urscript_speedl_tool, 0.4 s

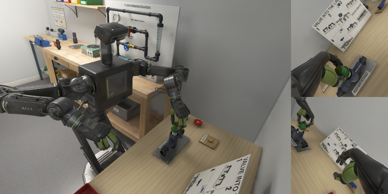R -112 492 441, 33 94 -9, 90 -34 -26, 30, tips 15 24 124, 24 69 125, 7 70 125, -10 40 66, -21 39 60. L 188 557 659, 0 100 0, -48 0 88, 29, tips 15 -25 125, 24 -68 126, 7 -69 126, -10 -42 56, -22 -41 51. Base. Camera 713, 3 51 86, 100 -5 0

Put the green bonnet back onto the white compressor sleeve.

speedl(in_tool([0.000, 0.000, 0.000, 0.00, 0.00, 0.00]), a=5) # right
rq_move(175) # right
set_thumb([0.000, 0.000, 0.000]) # right
set_index([0.000, 0.000, 0.000]) # right
set_middle([0.000, 0.000, 0.000]) # right
set_ring([0.000, 0.000, 0.000]) # right
set_little([0.000, 0.000, 0.000]) # right
speedl(in_tool([0.002, -0.001, 0.007, 0.00, 0.00, 0.00]), a=5) # left
rq_move(218) # left
set_thumb([0.000, 0.000, 0.000]) # left
set_index([0.000, 0.000, 0.000]) # left
set_middle([0.000, 0.000, 0.000]) # left
set_ring([0.000, 0.000, 0.000]) # left
set_little([0.000, 0.000, 0.000]) # left
set_base([0.000, 0.000, 0.000])
